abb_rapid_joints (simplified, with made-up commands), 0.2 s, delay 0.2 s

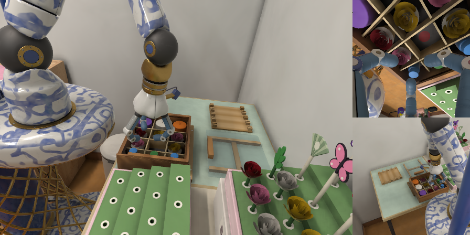R joints -49 28 -55 135 34 41 35, 342 -2 874, -13 -1 -99, 38 -93 -4, 44, tips 0 -30 132, 26 15 132, -26 15 132. Torso joints 523. Base. Camera 441 -452 1247, -3 83 -55, 99 9 8
MoveAbsJ [-48.8,28.0,-55.2,135.4,33.8,41.2,34.8], v10, fine, tool0;
g_MoveTo 44.1;
Set_thumb [0.0,-30.2,132.4];
Set_index [26.1,14.7,132.5];
Set_middle [-26.2,14.7,132.4];
Set_torso [523.4];
Set_base [0.0,0.0,0.0];

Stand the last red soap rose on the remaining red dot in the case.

MoveAbsJ [-40.9,38.3,-53.8,118.5,36.2,48.3,40.5], v400, fine, tool0;
g_MoveTo 45.9;
Set_thumb [0.0,-31.0,132.4];
Set_index [26.8,15.3,132.4];
Set_middle [-27.3,15.1,132.3];
Set_base [0.0,-0.1,0.0];
